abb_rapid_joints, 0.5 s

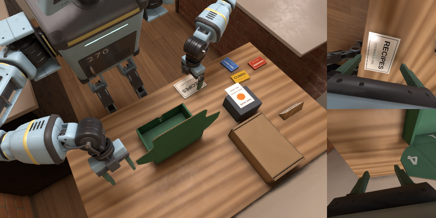R joints 119 48 -98 113 68 -74 68, 545 -211 957, 42 2 -91, -3 100 0, 70. L joints 117 67 -117 138 72 -72 -18, 320 274 843, -1 -1 -100, 100 -3 -1, 110. Torso joints 425. Base. Camera 765 -144 1668, -42 23 -88, 57 82 -6
T_ROB_R: MoveAbsJ [119.4,47.9,-98.2,113.3,68.2,-73.9,67.8], vmax, fine, tool0;
T_ROB_R: g_MoveTo 70.0;
T_ROB_L: MoveAbsJ [117.0,66.7,-117.4,138.2,71.9,-72.5,-17.7], vmax, fine, tool0;
T_ROB_L: g_MoveTo 109.6;
Set_torso [425.2];
Set_base [0.0,0.0,0.0];

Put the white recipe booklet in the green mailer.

T_ROB_L: MoveAbsJ [113.1,65.1,-118.6,136.3,67.5,-70.0,-15.9], vmax, fine, tool0;
Set_base [0.1,0.1,0.0];
